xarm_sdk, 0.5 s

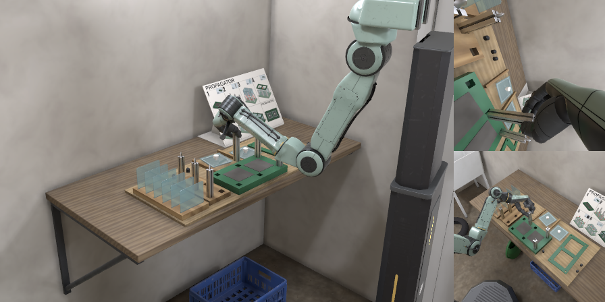R 622 -152 1059, -19 -68 -71, 97 -26 -1, 15, tips 20 39 148, 31 72 150, 8 73 150, -14 52 67. Base. Camera -383 1640 1913, 46 -79 -41, -86 -50 0
arm.set_servo_cartesian([622.3, -151.8, 1059.0, -179.6, 44.6, 75.2])
arm.set_gripper_position(109)
arm.move_thumb(19.6, 38.7, 148.4)
arm.move_index(31.2, 72.4, 150.4)
arm.move_middle(8.1, 72.7, 149.7)
arm.move_ring(-13.6, 52.0, 67.1)
base.move(0.0, 0.0, 0.0)

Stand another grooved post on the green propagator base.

arm.set_servo_cartesian([630.9, -185.7, 1037.5, -180.0, 44.8, 75.2])
arm.set_gripper_position(2)
arm.move_thumb(21.0, 52.8, 144.1)
arm.move_index(29.8, 64.3, 148.0)
arm.move_middle(8.1, 66.2, 147.0)
arm.move_ring(-13.6, 52.0, 67.0)
